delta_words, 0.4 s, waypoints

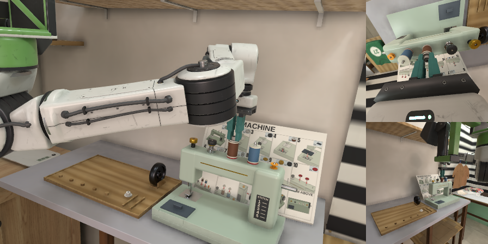R 167 260 807, 0 100 0, -86 0 50, 13. Base. Camera 540, 2 27 96, 100 -6 0

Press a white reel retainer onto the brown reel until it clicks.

R right 0 ccw 1 open 11 B500500500
